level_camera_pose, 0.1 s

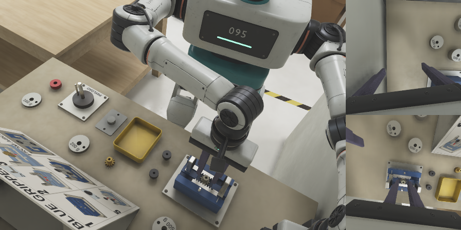R 151 602 290, 0 100 0, -86 0 51, 30. L 284 603 94, 0 100 0, -94 0 34, 128. Camera 702, 8 79 61, 99 -10 0
R538650323500600500414500551030 L571651273500600500406500534128

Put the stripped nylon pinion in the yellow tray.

R538654323
